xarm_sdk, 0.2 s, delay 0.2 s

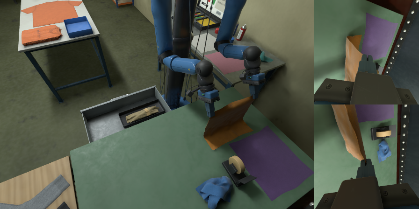R 567 -70 362, 57 12 -81, 79 17 59, 2. L 509 209 362, 57 12 -81, 79 17 59, 2. Base. Camera 955 -440 1007, -61 15 -78, 23 97 2
right.set_servo_cartesian([567.3, -69.9, 362.2, 144.2, -0.2, 102.0])
right.set_gripper_position(17)
left.set_servo_cartesian([508.6, 209.2, 362.4, 144.0, -0.2, 102.0])
left.set_gripper_position(17)
base.move(0.0, 0.0, 0.0)

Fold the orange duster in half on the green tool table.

right.set_servo_cartesian([525.6, -78.7, 322.2, 145.6, 0.0, 102.0])
right.set_gripper_position(4)
left.set_servo_cartesian([466.7, 200.5, 322.2, 145.1, 0.1, 102.0])
left.set_gripper_position(3)
